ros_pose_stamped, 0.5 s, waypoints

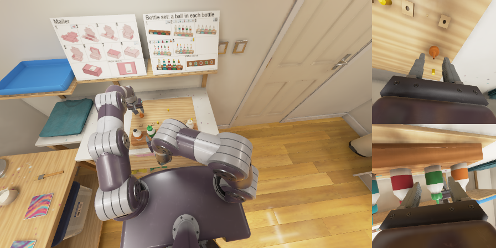R 399 149 107, 81 34 -48, -39 92 -1, 68. L 629 261 84, 16 1 -99, -10 100 -1, 45. Base. Camera 13 -7 804, 54 -7 -84, -13 -99 0
right_pose: {position: {x: 0.3994, y: 0.1491, z: 0.1067}, orientation: {x: -0.173, y: 0.842, z: 0.099, w: 0.502}}
right_gripper: {position: 0.0679}
left_pose: {position: {x: 0.6290, y: 0.2606, z: 0.0837}, orientation: {x: -0.048, y: 0.995, z: 0.000, w: 0.082}}
left_gripper: {position: 0.0446}
base: {forward: 0.0000, left: 0.0000, turn_left: 0.000}

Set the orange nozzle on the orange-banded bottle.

right_pose: {position: {x: 0.3992, y: 0.1491, z: 0.1068}, orientation: {x: -0.173, y: 0.841, z: 0.099, w: 0.503}}
left_pose: {position: {x: 0.6362, y: 0.2608, z: 0.0249}, orientation: {x: -0.064, y: 0.994, z: 0.003, w: 0.087}}
base: {forward: -0.0001, left: -0.0001, turn_left: 0.000}
